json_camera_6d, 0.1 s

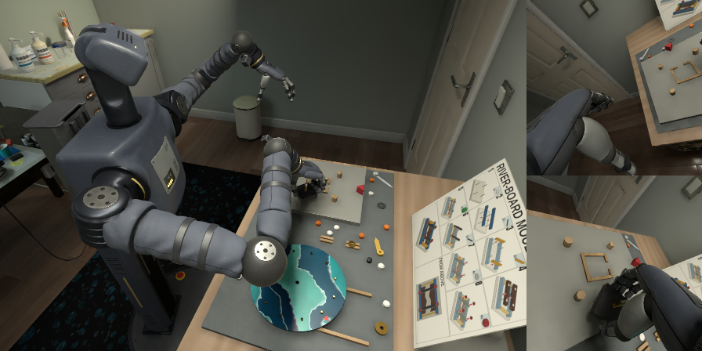R 132 43 958, 5 76 64, 89 -33 33, 53, tips 15 13 124, 21 82 125, 4 81 125, -13 80 121, -28 78 109. L 44 -280 1093, 5 77 64, -100 2 6, 96, tips 15 12 123, 21 -106 124, 4 -106 125, -13 -107 122, -28 -104 102. Base. Camera 742, -5 -77 -64
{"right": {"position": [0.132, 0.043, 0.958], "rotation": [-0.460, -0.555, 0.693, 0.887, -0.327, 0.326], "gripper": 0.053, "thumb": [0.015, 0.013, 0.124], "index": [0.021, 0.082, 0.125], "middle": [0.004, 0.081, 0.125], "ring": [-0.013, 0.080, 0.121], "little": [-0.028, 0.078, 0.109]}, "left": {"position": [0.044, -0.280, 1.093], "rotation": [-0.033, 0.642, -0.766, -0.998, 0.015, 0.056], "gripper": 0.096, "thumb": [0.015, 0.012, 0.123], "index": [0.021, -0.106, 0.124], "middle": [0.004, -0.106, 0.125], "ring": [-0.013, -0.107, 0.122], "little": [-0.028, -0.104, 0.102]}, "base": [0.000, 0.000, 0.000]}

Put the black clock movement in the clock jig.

{"right": {"position": [0.142, 0.033, 0.969], "rotation": [-0.307, -0.601, 0.737, 0.951, -0.231, 0.208], "gripper": 0.038, "thumb": [0.016, 0.023, 0.123], "index": [0.020, 0.076, 0.125], "middle": [0.004, 0.077, 0.124], "ring": [-0.013, 0.079, 0.121], "little": [-0.028, 0.078, 0.109]}, "left": {"position": [0.044, -0.280, 1.093], "rotation": [-0.033, 0.641, -0.767, -0.998, 0.015, 0.056], "gripper": 0.096, "thumb": [0.015, 0.012, 0.123], "index": [0.021, -0.106, 0.124], "middle": [0.004, -0.106, 0.125], "ring": [-0.013, -0.107, 0.122], "little": [-0.028, -0.104, 0.102]}, "base": [0.000, 0.000, 0.000]}
